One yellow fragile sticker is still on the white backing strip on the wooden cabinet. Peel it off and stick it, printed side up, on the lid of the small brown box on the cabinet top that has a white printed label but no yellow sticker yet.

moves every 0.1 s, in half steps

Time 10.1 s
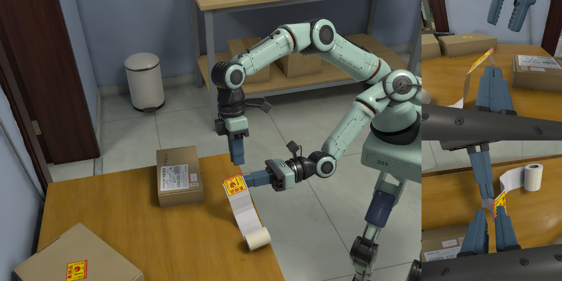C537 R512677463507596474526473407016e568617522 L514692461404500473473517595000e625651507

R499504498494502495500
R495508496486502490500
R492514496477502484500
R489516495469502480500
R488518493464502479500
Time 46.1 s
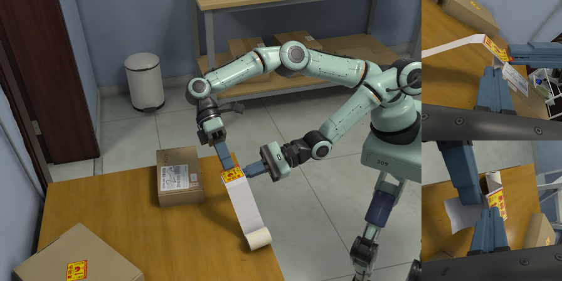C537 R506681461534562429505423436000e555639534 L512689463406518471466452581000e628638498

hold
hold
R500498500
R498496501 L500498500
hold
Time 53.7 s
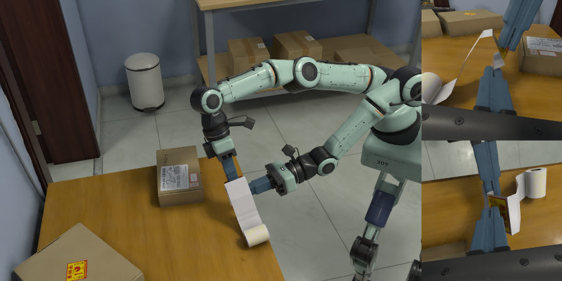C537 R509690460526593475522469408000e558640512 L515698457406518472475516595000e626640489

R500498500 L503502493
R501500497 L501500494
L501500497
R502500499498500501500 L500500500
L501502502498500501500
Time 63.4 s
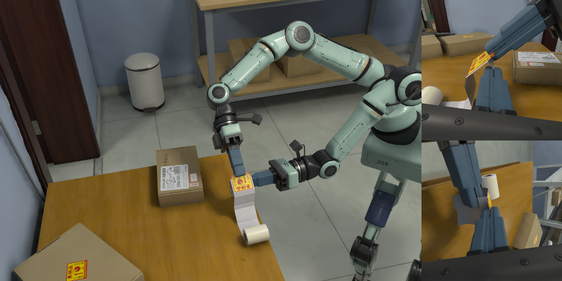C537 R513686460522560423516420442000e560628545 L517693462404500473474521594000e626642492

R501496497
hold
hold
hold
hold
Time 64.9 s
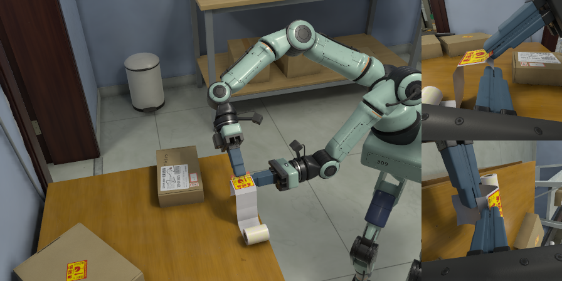C537 R514686459521563425517423439000e560627544 L517693462404500473473520594000e626642492

R501500497538500510500 L500504500508500502500
R501500497544500511500 L500504500509500503500
R501500497545500513500 L500504500509500503500
R501500497545500513500 L500506500509500503500
R501500497545500513500 L500506500509502503500
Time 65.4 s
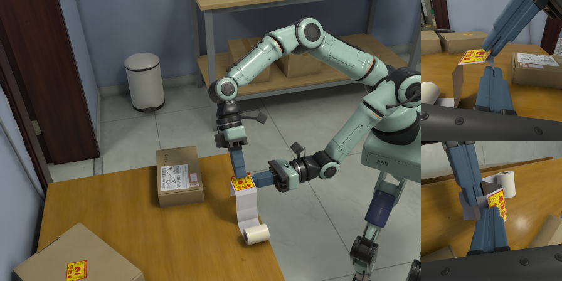C537 R514686459515583446523444420000e564621534 L517694461404500472473514595000e626642491

R501500497547500512500 L500506500511502502500
R501500497548500513500 L500504500511502502500
R501500497548500513500 L500504500511500502500
R501502497546500515500 L502506499509500503500
R501502497545500513500 L501506497509500503500
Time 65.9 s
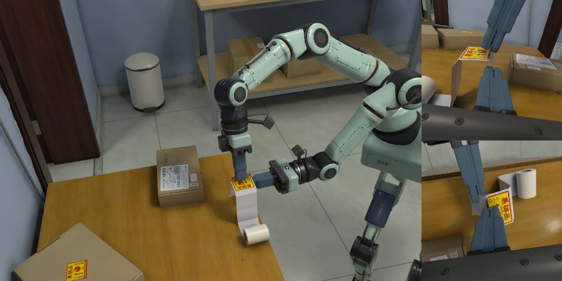C537 R514686458507597476526475407000e566621522 L517695461404499473473506596000e625643490

R501502497546500515500 L501506497509500503500
R499502496546500515500 L500506500511500502500
R501502494546500515500 L500504500511500502500
R502502496546500515500 L500504500511500502500
R501502497548500513500 L500504500511500502500e501502502
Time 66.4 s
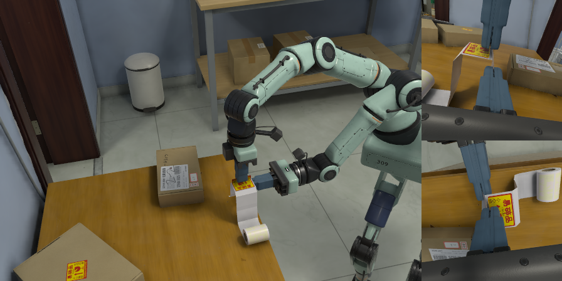C537 R514687458498600507527507404000e567626507 L517696461404500473473499596000e625643488

R501504497548500513500 L500506500509500503500
R501504497545500513500 L500506500508500502500
R502502496541500513500 L500504500508500502500
R502500496534500511500 L502502499
R502500496523500506500 L502502499506502501500
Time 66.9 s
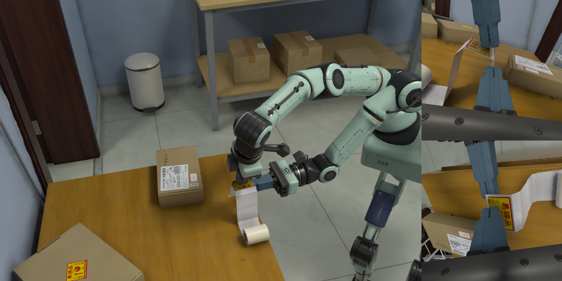C537 R514688457490593535525537411000e571637491 L517697461404500473473493596000e625644488

R502500499
hold
L500502500500500500500
R500500500501500502500
hold
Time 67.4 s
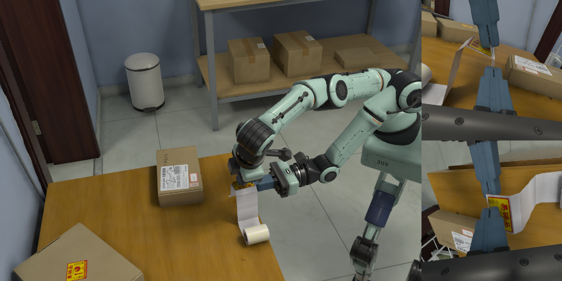C537 R514688457489591541525542413000e572641488 L517697461404500473473491596000e625644488

hold
hold
R500498500
R500496500
R500494500
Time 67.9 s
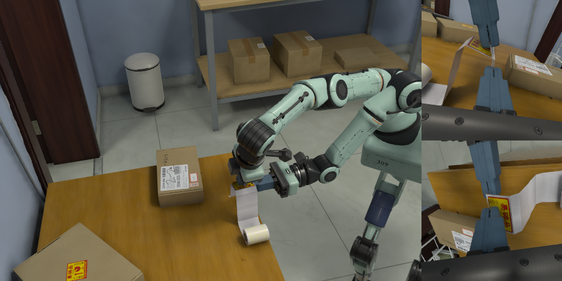C537 R514688457488591541524542413000e572641488 L517697461404500473473491596000e625644488

R502492499
R502492499
R502492499
R502492499
hold
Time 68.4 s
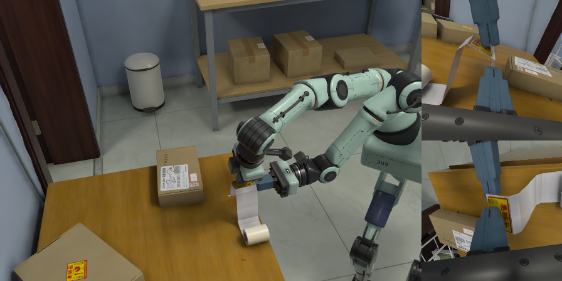C537 R514687457488591541525542413000e572641487 L517696461404499473473491596000e625644488

hold
hold
R500496500
hold
hold
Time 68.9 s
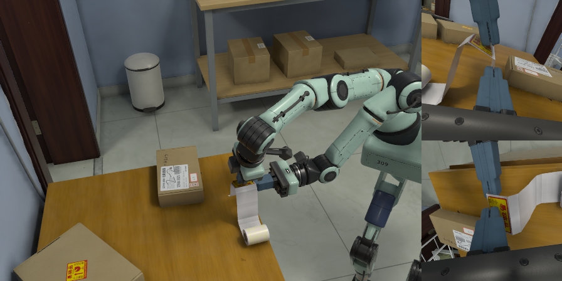C537 R514686457488591541524542413000e572641487 L517696461404499473473491596000e625644488

hold
hold
L502506499486500493500
L502506496470500489500
L503506493457500486500e499506530
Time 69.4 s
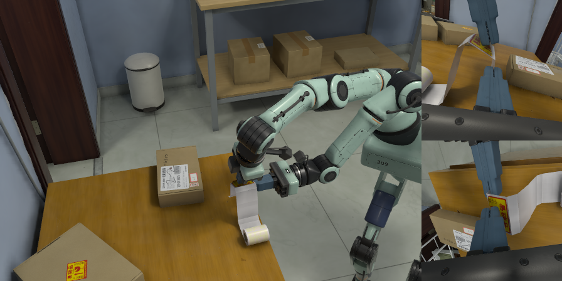C537 R514686457488591541524542413000e572641487 L517696460404499473473498596000e625644489

L504504492453500484500
L504502492451500485500
L503502491451500485500e500504517
L503502491451500485500e501502509
R500498500500500500500 L503500491450500483500e501500504
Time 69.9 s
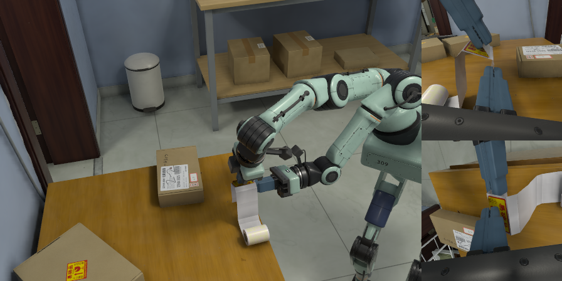C537 R514686457488591541524542413000e572641487 L518696459404499473474531591000e625645493

L503500491450500483500e501498502
L502498492448500484500e501498504
L502498492449500486500e501498504
L502498492449498486500e499500503
L502498492451498485500
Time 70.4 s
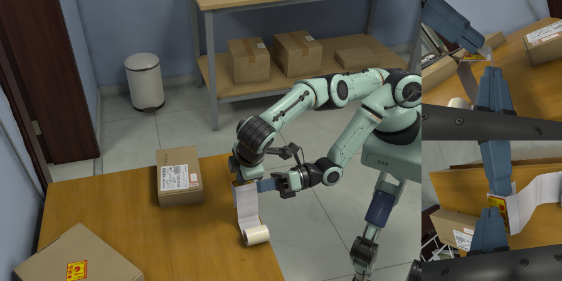C537 R514686457489591541524542413000e572641487 L518696457404499473479562575000e625645494

L503498493451500485500e502496503
L503496493451500485500e502496503
L503496493458500488500
hold
hold
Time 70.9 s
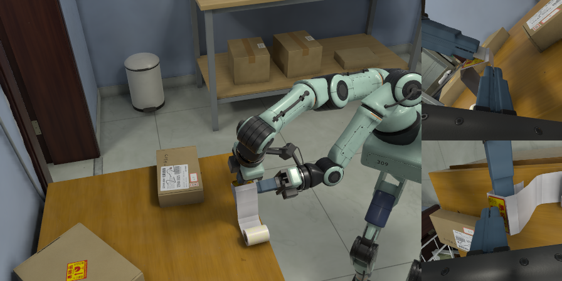C537 R514686457489591541524542413000e572641487 L519695456404499473485584553000e625645495

hold
hold
L502502499499500498500
hold
hold
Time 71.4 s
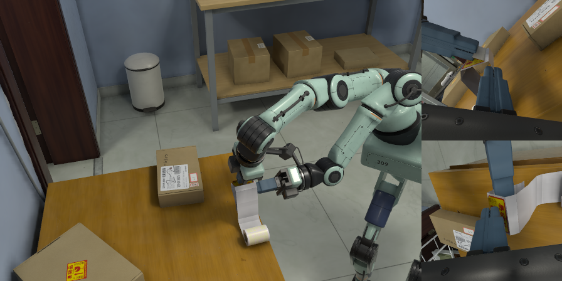C537 R514686457489591541524542413000e572641487 L519695456404499473485585551000e625645495

R500502500499500498500 L500502500502500499500
R500504500494500499500 L500502500506500501500
R498502501482500495500 L498500501512500504500
R498500501468500493500 L498498504521500505500
R498496504458500488500 L497496507526500506500
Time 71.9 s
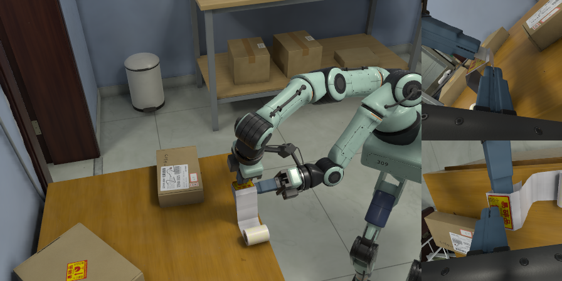C537 R514687457491594534525535410000e570636492 L519695456404500473484582555000e625644494

R499494506452500487500 L498498508529500507500
R499494506451500485500 L498496508530500509500e502494496
R501494504451500485500 L498496508530500509500
R501496504451500488500 L498496508530500509500
R501496504451500488500 L498496508530500509500
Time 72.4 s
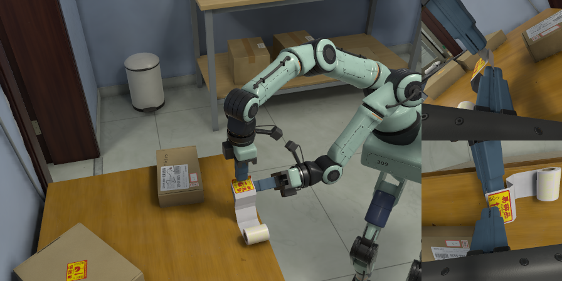C537 R514686458500600502527502404000e567625509 L518695458404500473480568571000e625643493

R499498506451500488500 L497498507530500509500
R499498506451500485500e487482581 L499498506530500509500e499498496
R497498507451500485500 L497498507530500509500
R499498506451500485500 L497496507530500509500
R499498506452500487500 L497496507528500510500
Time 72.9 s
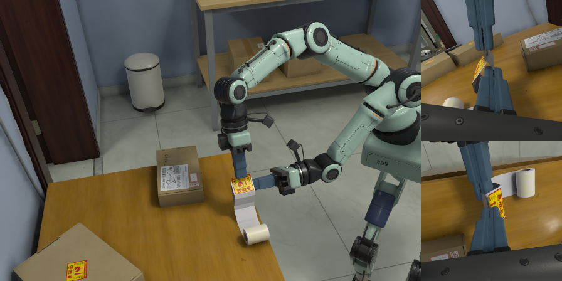C537 R514685459508596472526470408000e565620525 L518694459404500473477553582000e626642491

R499500506452500487500 L497496507528498510500
R499500506452500487500 L497498509528500510500
R498500508451500485500 L497496509530500509500e502496496
R497502507451500485500 L496496508530500509500e502498496
R497502507452500487500 L497496507530500509500e502498496
